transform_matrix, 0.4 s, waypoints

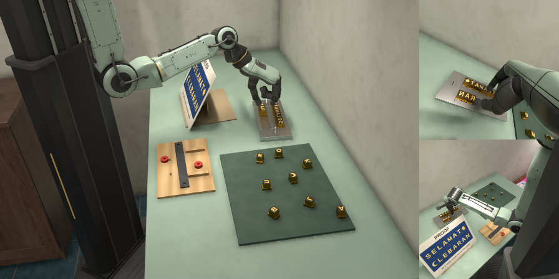R 373 367 80, -1 3 -100, 93 36 1, 14, tips 19 33 148, 20 79 151, 8 53 88, -14 49 79. Base. Camera 847 -740 757, -45 70 -56, 87 49 -8
matrix: -0.363 0.932 -0.006 0.373 0.931 0.363 0.030 0.367 0.030 0.005 -1.000 0.080; gripper: 0.014; thumb: 0.019 0.033 0.148; index: 0.020 0.079 0.151; middle: 0.008 0.053 0.088; ring: -0.014 0.049 0.079
base: 0.000 0.000 0.000

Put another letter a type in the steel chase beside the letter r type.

matrix: -0.051 0.999 -0.012 0.441 0.994 0.052 0.094 0.293 0.094 -0.007 -0.996 0.090; gripper: 0.013; index: 0.020 0.079 0.150; middle: 0.008 0.053 0.089
